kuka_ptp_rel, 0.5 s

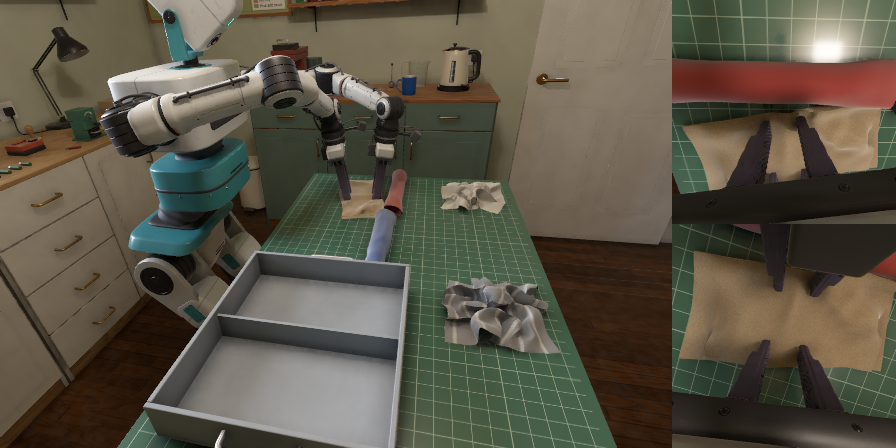R joints 105 -14 -116 80 -79 64 84, 424 128 16, 17 2 -99, 11 -99 0, 38. L joints 90 23 -99 72 99 -86 -126, 515 133 15, -14 -1 -99, 10 -99 0, 35. Torso joints 297. Base. Camera 589 -904 508, -17 85 -50, 98 17 -5

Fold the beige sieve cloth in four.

R: PTP_REL {A1 0.38, A2 0.24, A3 0.47, A4 -0.30, A5 0.43, A6 0.53, A7 -0.65}
L: PTP_REL {A1 -0.12, A2 -0.49, A3 0.14, A4 -1.36, A5 -0.01, A6 -0.22, A7 -0.83}
